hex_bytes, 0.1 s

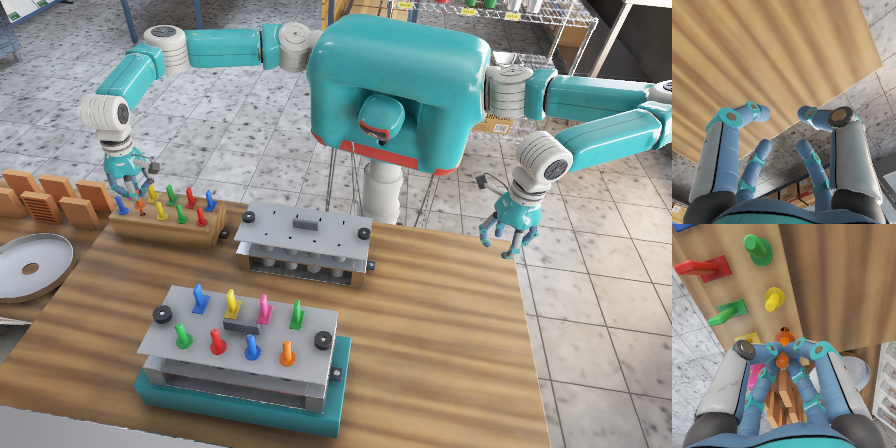R -433 679 759, 0 100 0, -93 0 -36, 5, tips 0 -10 121, 9 0 120, 0 8 120, -9 0 121. L 373 627 595, 0 100 0, 4 0 100, 43, tips 0 28 123, 28 0 123, 0 -28 123, -29 0 123. Camera 810, 4 70 71, 100 -5 0

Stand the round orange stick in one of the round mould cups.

8107D96BE7E88087E1FFF800800800800800800800800800800800800800800800800800800A7A800800800800800800800800800800800800
